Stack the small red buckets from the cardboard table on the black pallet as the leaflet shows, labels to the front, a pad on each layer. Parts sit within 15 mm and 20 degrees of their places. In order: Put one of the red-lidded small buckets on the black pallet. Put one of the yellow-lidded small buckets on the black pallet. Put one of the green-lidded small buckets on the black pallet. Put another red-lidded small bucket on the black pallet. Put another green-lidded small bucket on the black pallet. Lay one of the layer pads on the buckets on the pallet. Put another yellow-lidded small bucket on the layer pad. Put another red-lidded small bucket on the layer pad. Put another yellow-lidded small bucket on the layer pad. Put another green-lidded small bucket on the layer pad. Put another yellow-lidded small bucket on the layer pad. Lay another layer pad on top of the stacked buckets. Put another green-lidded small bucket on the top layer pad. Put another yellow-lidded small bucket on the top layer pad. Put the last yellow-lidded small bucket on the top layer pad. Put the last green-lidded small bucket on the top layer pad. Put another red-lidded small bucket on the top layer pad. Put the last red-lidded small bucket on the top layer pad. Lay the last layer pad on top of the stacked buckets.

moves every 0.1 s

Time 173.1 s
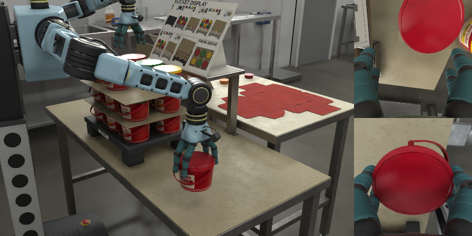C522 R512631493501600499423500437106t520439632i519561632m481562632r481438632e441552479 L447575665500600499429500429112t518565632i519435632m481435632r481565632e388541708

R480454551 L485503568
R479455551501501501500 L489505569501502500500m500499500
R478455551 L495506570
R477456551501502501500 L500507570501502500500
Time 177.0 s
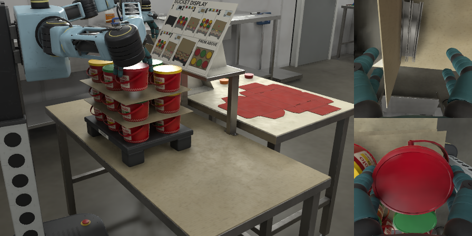C522 R461583573500600500418500443106t519440632i519562632m481562632r481438632e464548499 L460582739500600500425500434096t519555632i519444631m481443632r481556631e392542706

R499518498i503437495m503436495r503564495 Lt500489500i500511500m500510500r500489500
R499515499i503437495m503436495r503564495 Lt500489500i500511500m500511500r500489500
R499511499i503437495m503436495r503564495 Lt500489500i500511500m500510500r500489500
R499506499i503437495m503436495r503564495 Lt500489500i500511500m500510500r500489500
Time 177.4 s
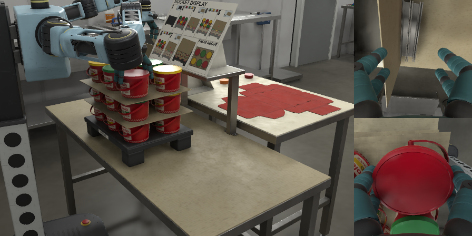C522 R461589573500600500418500443106t519440632i519562632m481562632r481438632e463550498 L460582739500600500425500434071t519543631i519456631m481454632r481544631e392542706

Ri503437495m503436495r503564495 Lt500489500i500511500m500510500r500489500
Ri503437495m503436495r503564495 Lt500489500i500511500m500511500r500489500
Ri503437495m503436495r503564495 Lt500488500i500512500m500511500r500488500
Ri503437495m503436495r503564495 Lt500488500i500512500m500512500r500488500
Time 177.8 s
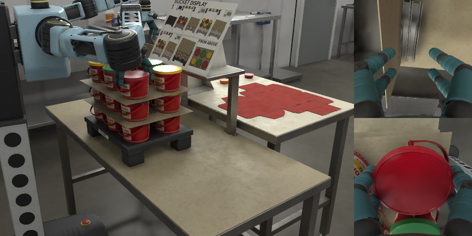C522 R461590573500600500418500443106t519440632i519562632m481562632r481438632e463550498 L459582739500600500425500434045t519529632i519468632m481466632r481532632e392542706

Ri503437495m503436495r503564495 Lt500487499i500513499m500513499r500487499
Ri503437495m503436495r503564495 Lt500494499i500513499m500513499r500487499
Ri503437495m503436495r503564495 Lt500494500i500506500m500512500r500494500
Ri504437495m504436495r504564495 Lt500497500i500505500m500505500r500495500
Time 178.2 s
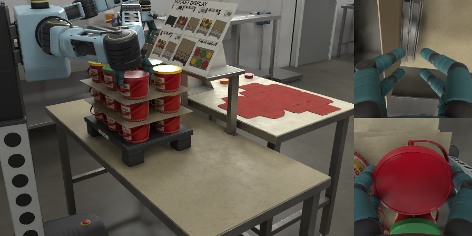C522 R461590573500600500418500443106t519440632i519562632m481562632r481438632e463550498 L460582739500600500425500434021t519518631i519481631m481480631r481519631e392542706

R498500500t498531503i503451501m503451501r503549501 Lt500499500i500501500m500502500r500499500
Rt499510503i501484504m501484504r501516504 Lt500495498i500509497m500508497r500491497
Rt500499500i500501500m500501500r500499500 Lt500499500i500501500m500501500r500499500
Rt500498500i500501500m500501500r500499500 Lt500495499i500507498m500508498r500493498
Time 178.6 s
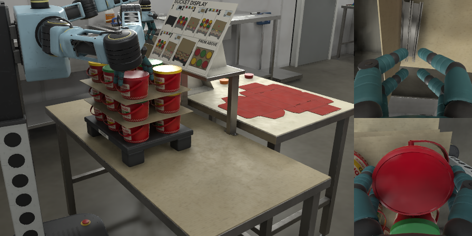C522 R461590573500600500417500444110t519437632i519564631m481564631r481436632e463550498 L460582739500600500425500434012t519514630i519486630m481486630r481514630e392542706

Lt500492498i500511496m500512496r500489496
Rt500501501m500498501 Lt500502501i500498501m500499501r500502501
R499497499i500498501
R499484499i500497502m500497502r500503502 Li500493503
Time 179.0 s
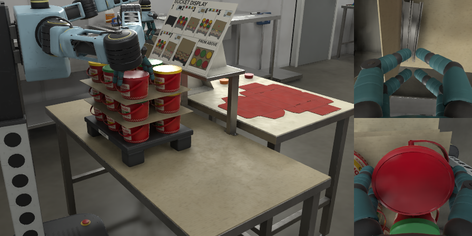C522 R461590573500600500418500443112t519435631i519566631m481566631r481434631e463550498 L460582739500600500425500434009t519513631i519488630m481489630r481512630e392542706

R501470497t500503502m500496502
R510460484t500503501i500497502m500496502r500504502
R521460468t500499500i500501500m500499500r500500499
R531467453t499497499i500502499m500502499r500498499
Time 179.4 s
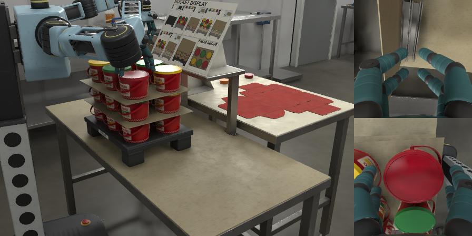C522 R464580569500600500418500443109t519438633i519563633m481563633r481438633e461547496 L459582740500600499425500434015t519516631i519485631m481485631r481516631e392542706

R536475446
R536483446t499498499i500502499r500497499
R531488453m500502499
R520493468
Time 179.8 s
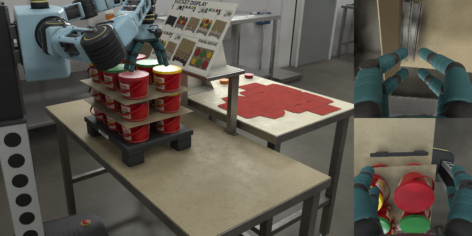C522 R475573552500600501418500443112t518435631i519565632m481565632r481435632e451546485 L459582739500600500425500434015t519516631i519485631m481485631r481516631e392542706

R510497483
hold
hold
hold
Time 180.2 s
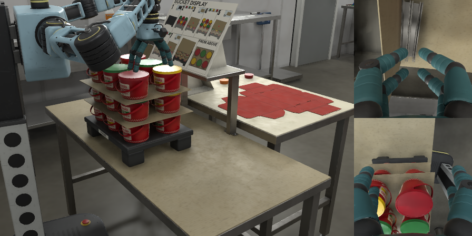C522 R478572548500600500418500443112t518434631i519566632m481566631r481434631e449546484 L460582739500600500425500434015t519516631i519485631m481485631r481516631e392542706

R499499499500500500500
hold
B502503495
R499500500 B506509482
B512517467
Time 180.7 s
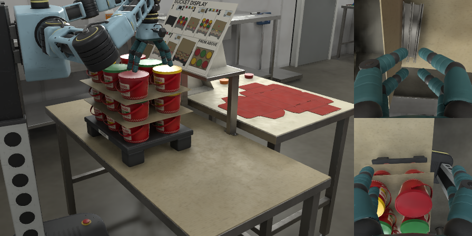C522 R478572547500600500416500445112t518434631i519566632m481566631r481434631e447546484 L463581738500600500423500436015t519516631i519485631m481485631r481516631e395542707

B514520461
B511516468
B505507485
hold
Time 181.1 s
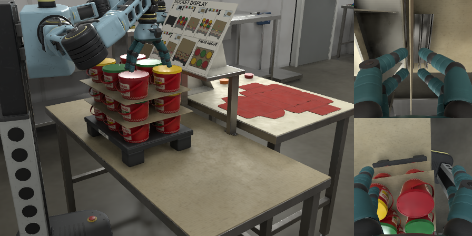C522 R476572547499600499412499453112t518434631i519566632m481566631r481434631e440546485 L478583739499600499418499443015t519516631i519485631m481485631r481516631e407542712

hold
hold
hold
hold
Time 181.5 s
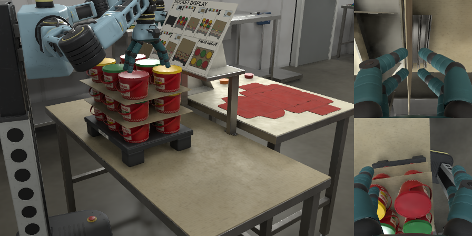C522 R475572545500600500412500452112t518434631i519566632m481566631r481434631e440546485 L477582737500600500418500442015t519516631i519485631m481485631r481516631e407542712

hold
hold
hold
hold
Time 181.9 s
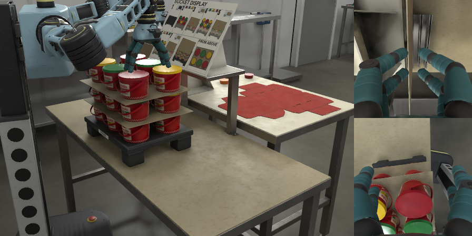C522 R476572546500600500412500452112t518434631i519566632m481566631r481434631e440546485 L477582738500600500418500442015t519516631i519485631m481485631r481516631e407542712

hold
hold
hold
L501510502
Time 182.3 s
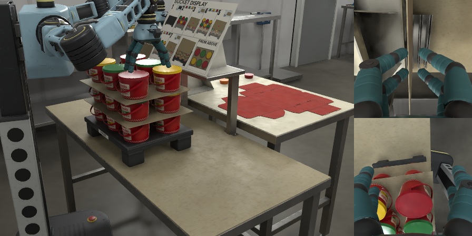C522 R476572546500600500412500452112t518434631i519566632m481566631r481434631e440546485 L477582738500600500418500442015t519516631i519485631m481485631r481516631e407542712

L503522505
L504535505
L503540504
L501537502
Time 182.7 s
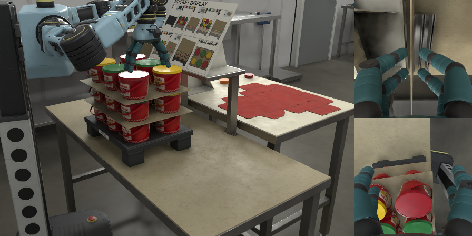C522 R476572546500600500412500452112t518434631i519566632m481566631r481434631e440546485 L479591739500600499418499442015t519516631i519485631m481485631r481516631e408546711

L499530501
L498518500
hold
hold
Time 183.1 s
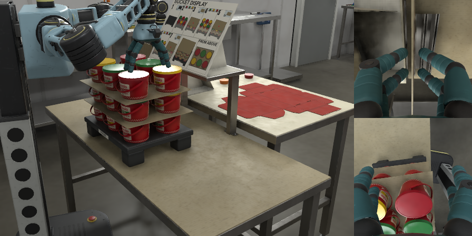C522 R476572546500600500412500452112t518434631i519566632m481566631r481434631e440546485 L479599740500600500418500442015t519516631i519485631m481485631r481516631e408550711

hold
hold
Lt500494500i500505500m500505500r500495500
hold
Lt500494500i500505500m500505500r500495500
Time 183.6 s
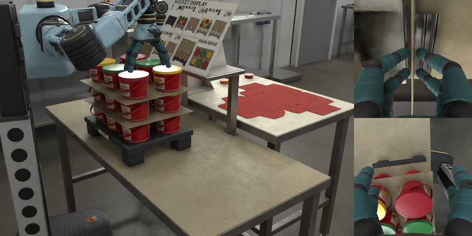C522 R476572546500600500412500452112t518434631i519566632m481566631r481434631e440546485 L479599740500600500418500442006t519511631i519489631m481489631r481512631e408550712

Lt500494500i500505500m500506500r500495500
Lt500494500i500505500m500505500r500495500
Li500505500m500505500r500495500
L499494499t500499499i500501500m500501500r500495500
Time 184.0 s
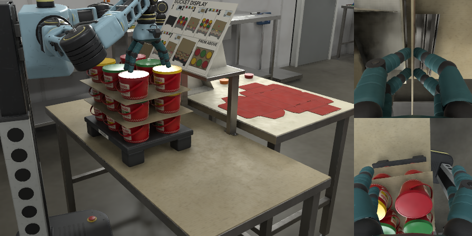C522 R476572546500600500412500452112t518434631i519566632m481566631r481434631e440546485 L479599740500600500418500442000t519507632i519492632m481492632r481508631e408550712

L499484499t500486492i500519489m500520489r500482490
L499470499t500475483i500535474m500536473r500467475
L499455499t500468476i500544459m500545458r500458460
L497445498i500543460r500460462
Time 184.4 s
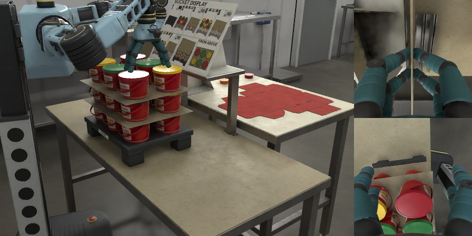C522 R476572546500600500412500452112t518434631i519566632m481566631r481434631e440546485 L479589740500600499418500442000t519505630i519493631m481494631r481505630e408546711

L495439497m500543459
L489445494t500470478
L480458489e483484510
L477475487
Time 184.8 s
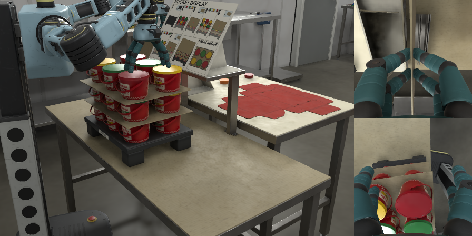C522 R476572546500600500412500452112t518434631i519566632m481566631r481434631e440546485 L476572737500600500418500442000t519505630i519493631m481494631r481505630e408539711

L481488491
hold
hold
L499500498500500500500
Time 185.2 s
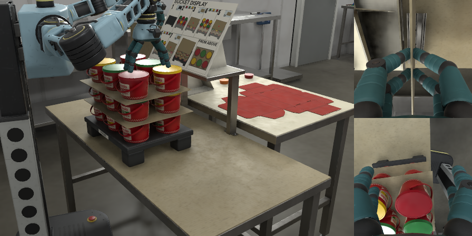C522 R476572546500600500412500452112t518434631i519566632m481566631r481434631e440546485 L472571736500600500418500442000t519505630i519493631m481494631r481505630e402539714

hold
hold
hold
hold
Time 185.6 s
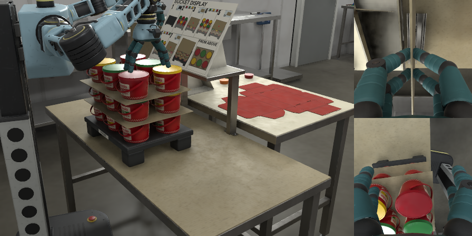C522 R476572546500600500412500452112t518434631i519566632m481566631r481434631e440546485 L472571736500600500418500442000t519505630i519493631m481494631r481505630e402539714

B495499500
B487496500
B478493500
L495496497 B469490501
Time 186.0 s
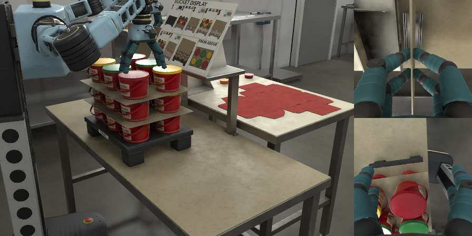C522 R471572542500600500412499452112t518434631i519566632m481566631r481434631e435546482 L467571732500600500418500442000t519505630i519493631m481494631r481505630e397539712

B460488501
B452485501
Lt499471479 B446483501
B440482501
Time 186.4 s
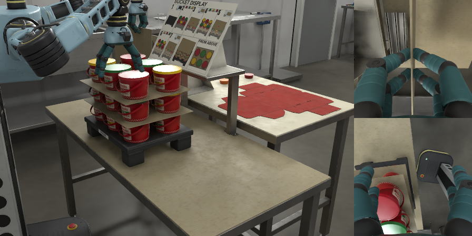C522 R453572530500600500412500452112t518434631i519566632m481566631r481434631e419546470 L448571720500600500419500442000t519505630i519493631m481494631r481505630e381539700

B436481501
B434480501
B433479501
B432479501
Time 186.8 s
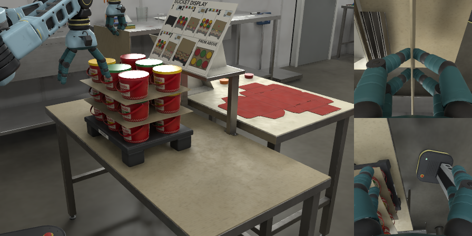C522 R428572513500600500412500452112t518434631i519566632m481566631r481434631e396546454 L424571703500600500419500442000t518505630i519493631m481494631r481505630e357539683

B433479502
B437480502
B441482501
B446484500
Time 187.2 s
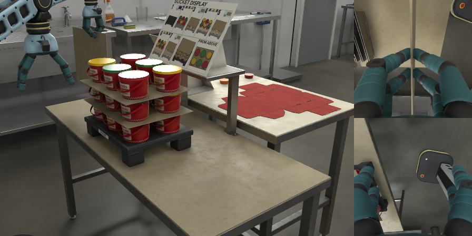C522 R406572497500600500413500451112t518434631i519566632m481566631r481434631e374546438 L401570687500600500419500442000t518505630i519493631m481494631r481505630e334539667

B452485501
B459487501
B467490501
B477493500
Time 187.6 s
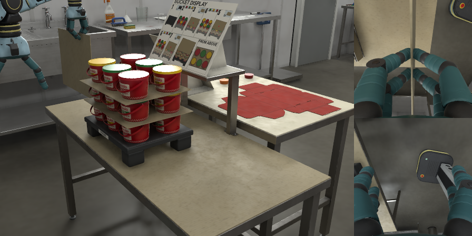C522 R392572487500600500413500451112t518434631i519566632m481566631r481434631e359546427 L386570677501600500419500441000t518505630i519493631m481494631r481505630e318539655

B487496500
hold
hold
Lt500471480i500543459m500543458
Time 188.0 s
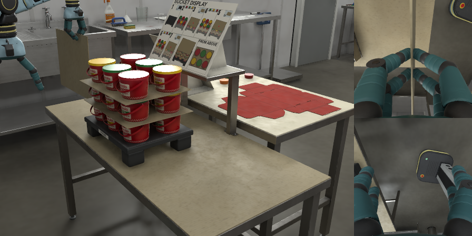C522 R391572486500600500413500451112t518434631i519566632m481566631r481434631e356546425 L386571676500600500419500441000t518505630i519493631m481494631r481505630e316539653

hold
hold
hold
hold
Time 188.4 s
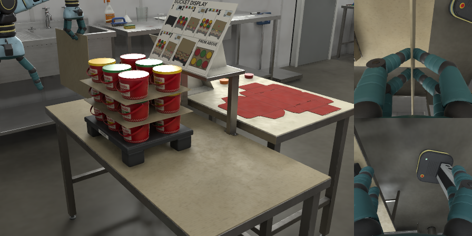C522 R391572486500600500413500451112t518434631i519566632m481566631r481434631e356546425 L385570676500600500419500441000t519505630i519493631m481494631r481505630e315539654

hold
hold
hold
hold
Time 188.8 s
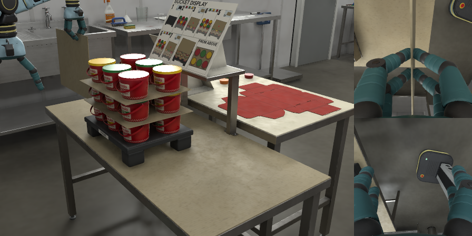C522 R391572486500600500413500451112t518434631i519566632m481566631r481434631e356546425 L385571676500600500419500441000t519505630i519493631m481494631r481505630e315539654

L496496497505500493500
L494494495510500487500
L492492493513500482500
L491490492514500480500
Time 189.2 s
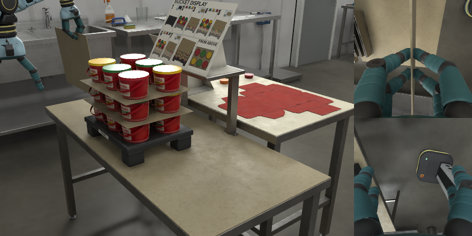C522 R391572486500600500413500451112t518434631i519566632m481566631r481434631e356546425 L384569675514598511420518442000t519505630i519493631m481494631r481505630e307540658

L491490491514500479500
L492490491514500479500
L492491491514500479500
L492492492514500479500
